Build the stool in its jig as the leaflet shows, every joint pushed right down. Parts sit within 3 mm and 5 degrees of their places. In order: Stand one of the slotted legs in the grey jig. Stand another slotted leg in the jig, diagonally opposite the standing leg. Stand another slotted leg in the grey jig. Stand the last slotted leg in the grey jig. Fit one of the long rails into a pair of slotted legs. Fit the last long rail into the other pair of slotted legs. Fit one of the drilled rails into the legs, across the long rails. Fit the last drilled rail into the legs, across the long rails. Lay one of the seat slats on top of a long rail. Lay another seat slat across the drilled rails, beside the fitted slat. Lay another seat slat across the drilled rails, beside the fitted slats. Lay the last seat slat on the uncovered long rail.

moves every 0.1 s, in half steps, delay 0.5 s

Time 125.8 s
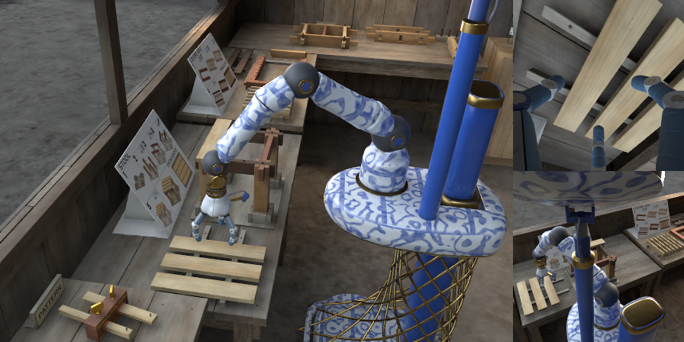C532 R483746551501600500484500401098t500443647i549528646m451528646e538626562

R500522500t500503500i495497500m505497500
R500532500t500502500i499500500m501499500
R501536502t500503500i495497500m505497500
R501532502t500501500i499499500m502499500
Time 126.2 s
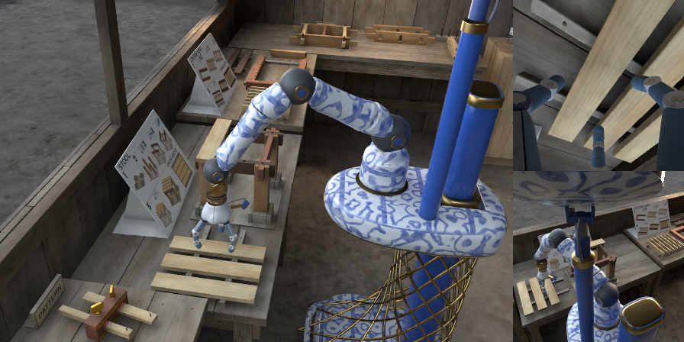C532 R483751551500600500484500401098t500443647i549528646m451528646e537629562

R500522500i497498500m503498500
R502512499t500508499i489494499m511494499
Rt500501500i500501500m499500500
R500500500t500501500i503501500m497501500
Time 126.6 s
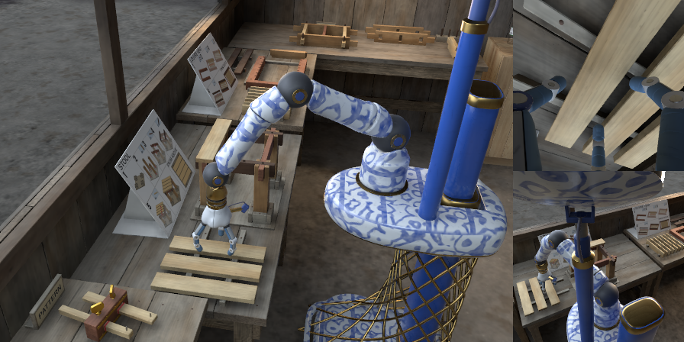C532 R483755551500600500484500401092t500445647i546527646m454527646e535632562

Rt500500501i498499500m502499500
Rt500501500i490494500m510495500
Rt500500499m511494500
Rt500499499i490494500m510494500
